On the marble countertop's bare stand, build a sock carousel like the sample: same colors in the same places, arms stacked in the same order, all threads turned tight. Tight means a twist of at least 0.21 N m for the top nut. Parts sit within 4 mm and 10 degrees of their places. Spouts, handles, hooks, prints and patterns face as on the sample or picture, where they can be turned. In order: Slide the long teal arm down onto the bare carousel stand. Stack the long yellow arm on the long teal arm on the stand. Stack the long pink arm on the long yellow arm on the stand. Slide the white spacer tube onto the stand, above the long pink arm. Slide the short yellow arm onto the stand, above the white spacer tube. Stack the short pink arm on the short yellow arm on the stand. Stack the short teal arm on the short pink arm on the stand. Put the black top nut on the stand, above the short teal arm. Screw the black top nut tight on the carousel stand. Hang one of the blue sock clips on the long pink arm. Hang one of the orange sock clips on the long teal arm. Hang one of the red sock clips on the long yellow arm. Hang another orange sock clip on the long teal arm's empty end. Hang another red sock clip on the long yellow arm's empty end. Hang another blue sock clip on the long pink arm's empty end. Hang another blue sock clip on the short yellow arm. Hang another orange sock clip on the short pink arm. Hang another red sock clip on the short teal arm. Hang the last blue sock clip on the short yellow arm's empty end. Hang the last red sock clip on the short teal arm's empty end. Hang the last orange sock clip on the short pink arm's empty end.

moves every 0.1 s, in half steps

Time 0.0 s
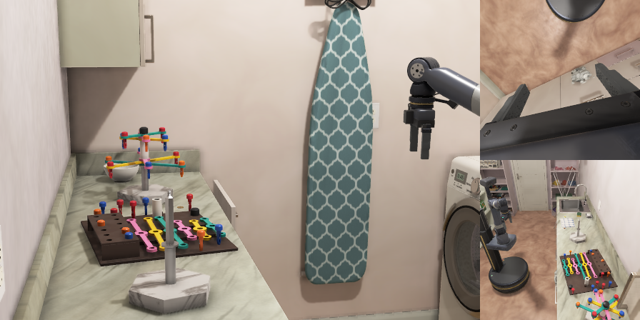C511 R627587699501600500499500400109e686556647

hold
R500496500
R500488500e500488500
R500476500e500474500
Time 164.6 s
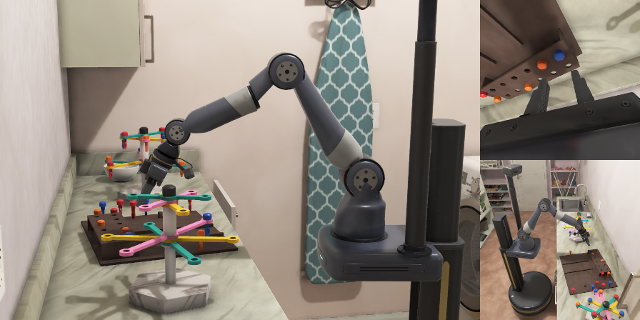C511 R429624696453588495511500401037e530531700

R442552553500480500500
R459550534502484501500
R479540519501490503500
R494520508
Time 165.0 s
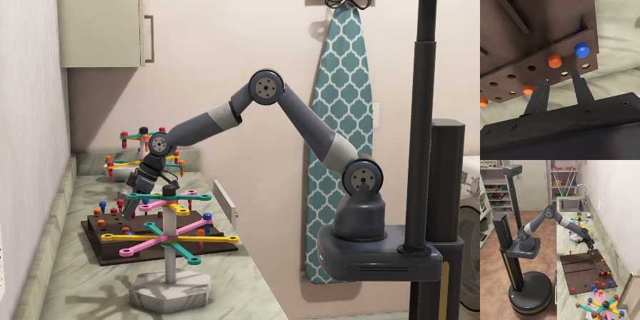C511 R419635704454588489523500403037e519541706

R498504504
hold
hold
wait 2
R503498497500498500500
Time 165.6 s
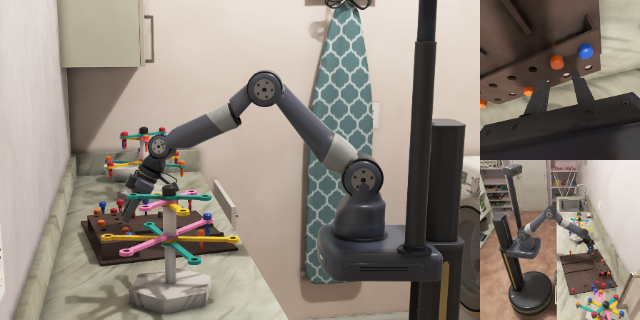C511 R418636704453588489523500403037e519542706

hold
hold
hold
R502514501
R502532501
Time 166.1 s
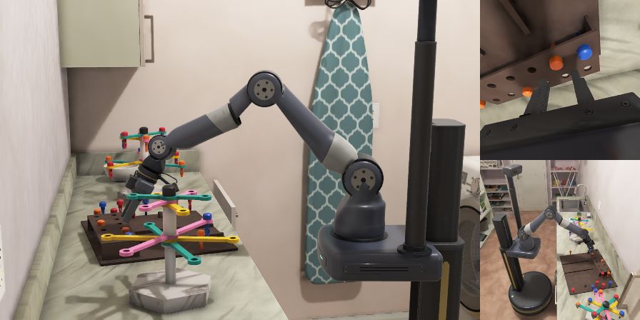C511 R418637704453588489524500403037e518543706

R502536501
R502528501
R504516502
hold
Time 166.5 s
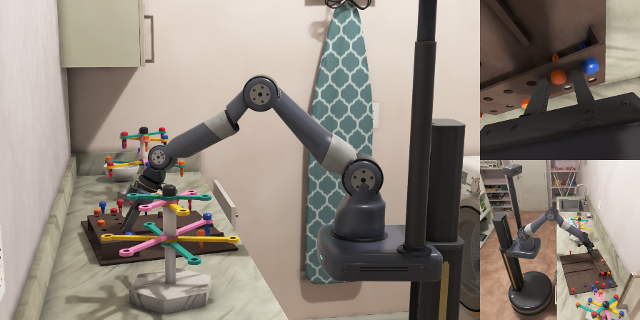C511 R418643704454588488524500403037e516545706

hold
R502498501
R502498501500502500462
hold
hold
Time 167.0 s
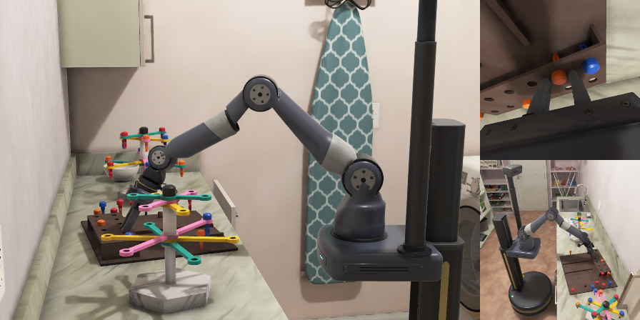C511 R418643704454588489523500403027e516545706

hold
hold
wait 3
R502482501
R502464501
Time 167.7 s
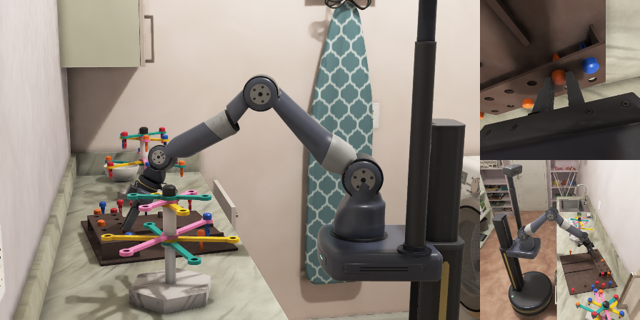C511 R418642704454588489523500403020e516545706

R502450501
R503444499500498500500
R501438498500496500500
R505438493500494500500
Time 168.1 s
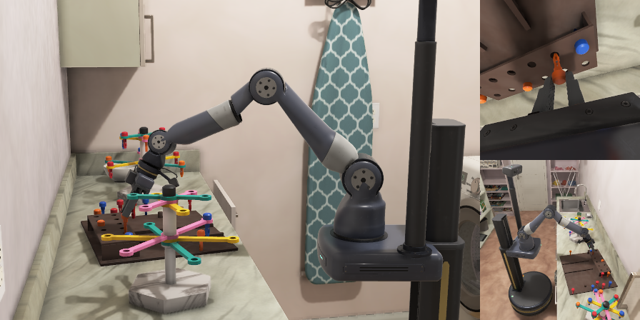C511 R419630704454588488525500403020e520540706

R515434476500490500500
R524428456500484500500
R533432436500482500500
R538442423498480499500
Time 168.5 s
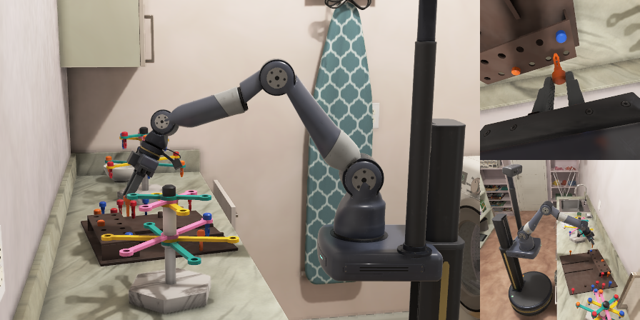C511 R423616695455588484535500406020e528533703

R542452416500480500500
R545460413500480500500
R549468410498480499500
R549476408498480499500
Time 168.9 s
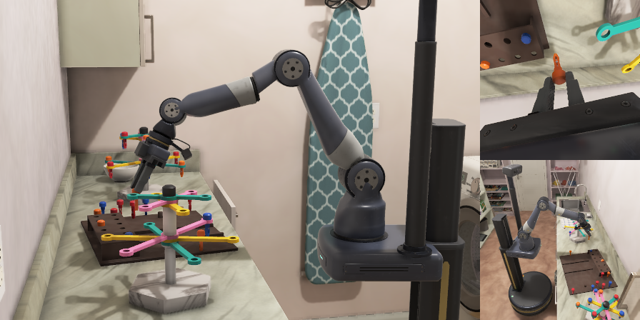C511 R433607675458588477548500413020e536527697

R544486415500482500500
R539496421500484500500
R530510443498486499500
R521518463498490499500
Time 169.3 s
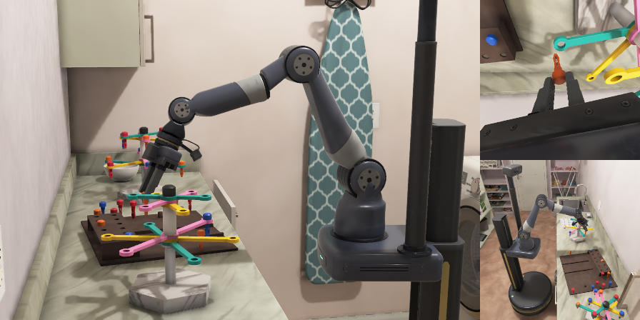C511 R441607658461588472559500419020e540525692

R511514485
hold
hold
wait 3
R501500503
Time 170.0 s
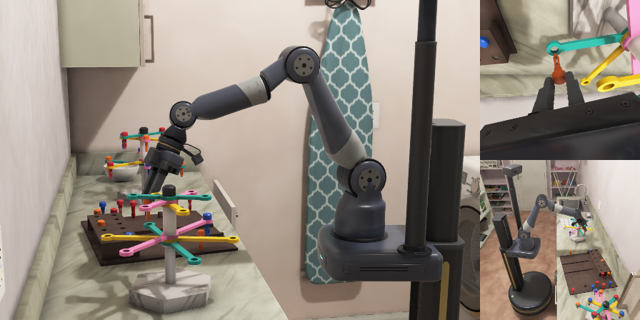C511 R442609656462588471560500420020e540525691

hold
R503498503
hold
hold
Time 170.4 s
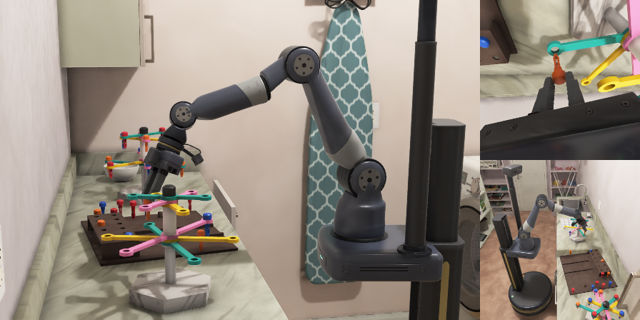C511 R442609657462588471560500420020e540525691

R504508502499498502500
R507518503499496502500
R507526505
R503530503500498500500
